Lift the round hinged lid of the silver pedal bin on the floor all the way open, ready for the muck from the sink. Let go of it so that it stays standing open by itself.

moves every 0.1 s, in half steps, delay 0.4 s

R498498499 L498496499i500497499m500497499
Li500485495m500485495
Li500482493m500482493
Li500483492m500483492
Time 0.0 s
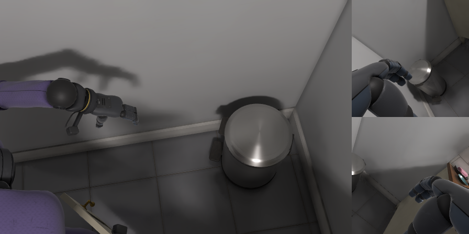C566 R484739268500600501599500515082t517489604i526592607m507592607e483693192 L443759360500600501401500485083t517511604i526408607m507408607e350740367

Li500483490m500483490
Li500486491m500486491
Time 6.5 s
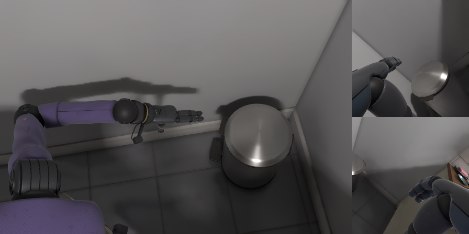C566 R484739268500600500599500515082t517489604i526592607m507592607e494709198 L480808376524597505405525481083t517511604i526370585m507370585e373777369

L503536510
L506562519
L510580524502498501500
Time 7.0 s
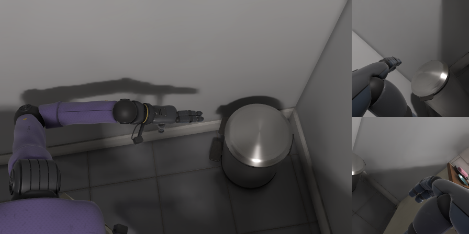C566 R484739268500600500599500515082t517489604i526592607m507592607e494709198 L481810376524597505405525481083t517511604i526370585m507370585e373777369

L510596530500496500500
L510596527500496500500
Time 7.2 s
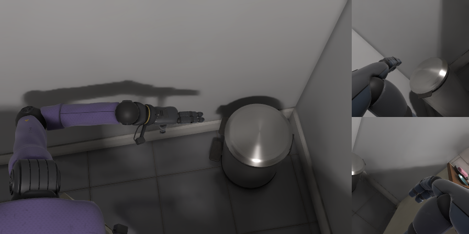C566 R484739268500600500599500515082t517489604i526592607m507592607e494709198 L481816378524597505405524480083t517511604i526370585m507370585e374779368

L510594524
L509586519
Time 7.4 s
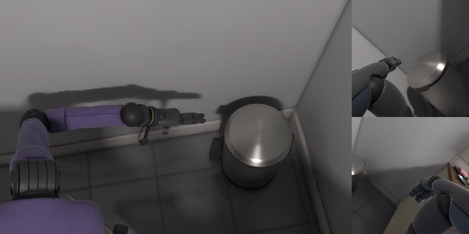C566 R484739268500600500599500515082t517489604i526592607m507592607e494709198 L483827382523597505405524479083t517511604i526370585m507370585e376782367

L503566512
L501544508
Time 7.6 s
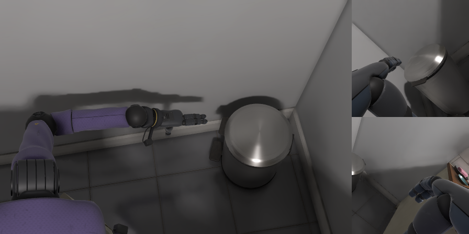C566 R484739268500600500599500515082t517489604i526592607m507592607e494709198 L484837385523597505406524477083t517511604i526370585m507370585e380785366

L500520503
hold
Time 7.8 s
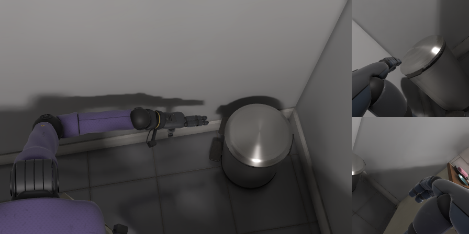C566 R484739268500600500599500515082t517489604i526592607m507592607e494709198 L485848388523597505406524476083t517511604i526370585m507370585e384787365

hold
L498496499
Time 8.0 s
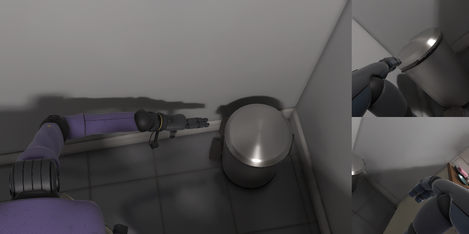C566 R484739268500600500599500515082t517489604i526592607m507592607e494709198 L486856390523597506406524476083t517511604i526370585m507370585e389788365

L500500500
L508514503
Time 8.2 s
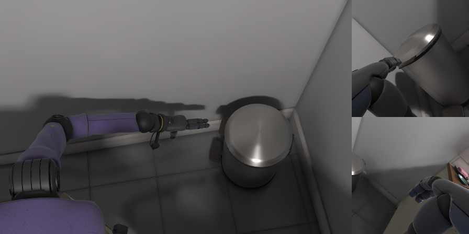C566 R484739268500600500599500515082t517489604i526592607m507592607e494709198 L486859391523597506406524476083t517511604i526370585m507370585e390789365

L516528505
L524538505
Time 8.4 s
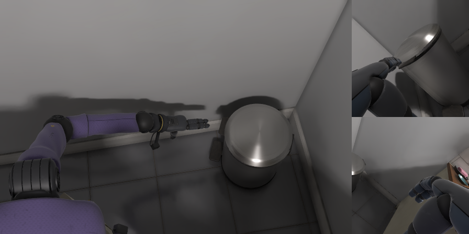C566 R484739268500600500599500515082t517489604i526592607m507592607e494709198 L486859390523597506406524476083t517511604i526370585m507370585e390789365

L525542503
L525536503
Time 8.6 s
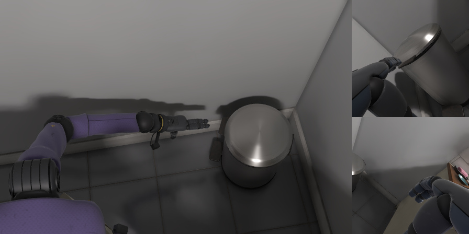C566 R484739268500600500599500515082t517489604i526592607m507592607e494709198 L486860391523597506406524476083t517511604i526370585m507370585e391789365

L522526504
L520520503
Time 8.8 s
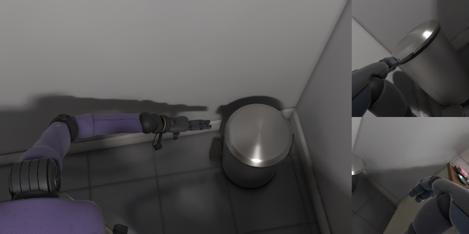C566 R484739268500600500599500515082t517489604i526592607m507592607e494709198 L488865391523597505406524476083t517511604i526370585m507370585e395789365

L519516501
L522506496
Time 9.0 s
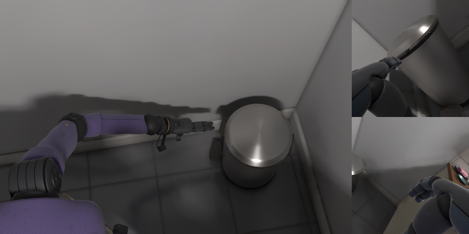C566 R484739268500600500599500515082t517489604i526592607m507592607e494709198 L491870392523597506406524476083t517511604i526370585m507370585e402788366

L525496493
L519482491
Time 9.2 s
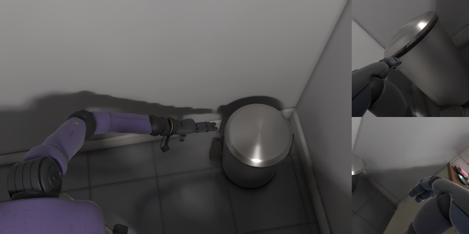C566 R484739268500600500599500515082t517489604i526592607m507592607e494709198 L494873393523597506406524476083t517511604i526370585m507370585e409786368

L509468491
L503458492
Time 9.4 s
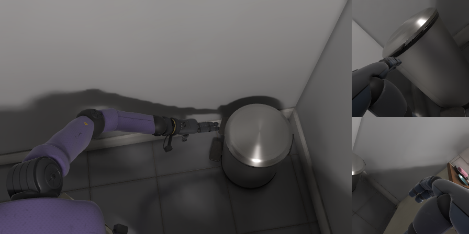C566 R484739268500600500599500515082t517489604i526592607m507592607e494709198 L496875394523597506406524475083t517511604i526370585m507370585e416784368

L502450494i500499499m500499499
L502446497i500499498m500499498e461514496
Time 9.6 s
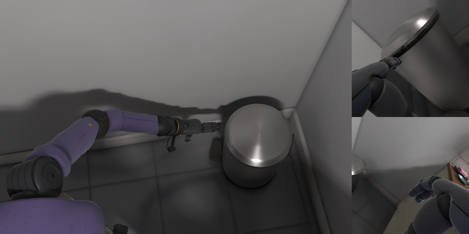C566 R484739268500600500599500515082t517489604i526592607m507592607e494709198 L499874393523597506406524476083t517511604i526370585m507370585e420784367

L507436498501500498500e469502505
L518416496502500497500i500499497m500499497
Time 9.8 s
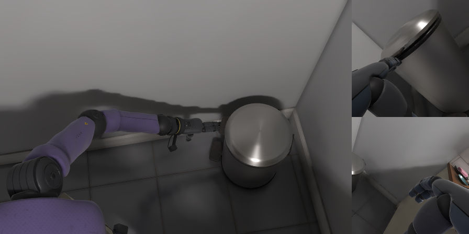C566 R484739268500600500599500515082t517489604i526592607m507592607e494709198 L500871393523597505406524475083t517511604i526371585m507371585e417785368

L530400492501500496500i500498497m500498497
L540396489501502496500i500498498m500498498
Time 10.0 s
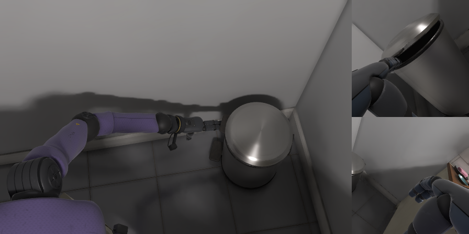C566 R484739268500600500599500515082t517489604i526592607m507592607e493709198 L500868392523597505406523476083t517511604i526371585m507371585e411787367

L547402487502502494500i500501502m500501502
L552406486502502494500i500504506m500504506
